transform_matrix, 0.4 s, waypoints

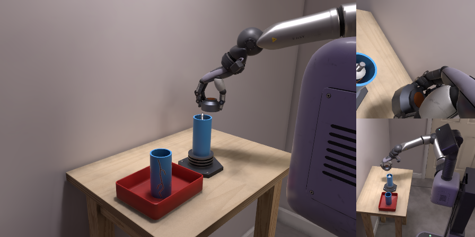R 535 -214 156, 0 0 -100, 93 37 1, 46, tips 14 9 105, 18 67 106, 3 68 106, -10 64 102. Base. Camera -56 356 380, 75 -58 -31, -61 -79 1
matrix: -0.371 0.929 0.004 0.535 0.929 0.370 0.003 -0.214 0.001 0.005 -1.000 0.156; gripper: 0.046; thumb: 0.014 0.009 0.105; index: 0.018 0.067 0.106; middle: 0.003 0.068 0.106; ring: -0.010 0.064 0.102
base: 0.000 0.000 0.000

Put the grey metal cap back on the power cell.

matrix: -0.568 0.823 -0.001 0.486 0.823 0.568 0.000 -0.145 0.001 -0.001 -1.000 0.182; gripper: 0.032; thumb: 0.014 0.027 0.102; index: 0.018 0.058 0.104; middle: 0.004 0.061 0.104; ring: -0.010 0.062 0.101
